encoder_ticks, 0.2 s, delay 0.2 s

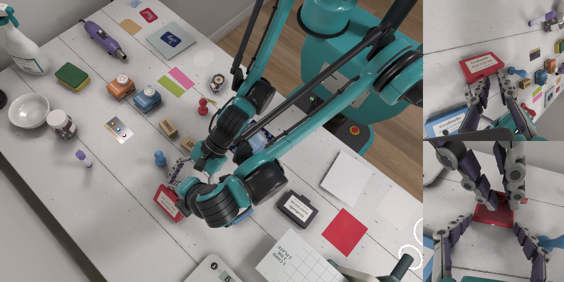R joints -8 56 156 -8 46 11, 733 -107 17, 70 0 -71, 0 -100 0, 94. L joints -12 70 110 31 85 9, 751 -102 87, -2 -51 -86, -2 -86 51, 20. Torso joints 112. Camera 888 120 916, -32 -28 -90, -70 72 3
1959,2680,3822,1959,2566,2171,94,1915,2841,3301,2396,3018,2146,20,112

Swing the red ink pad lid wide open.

1958,2679,3823,1960,2566,2169,89,1935,2847,3325,2460,2937,2230,20,112
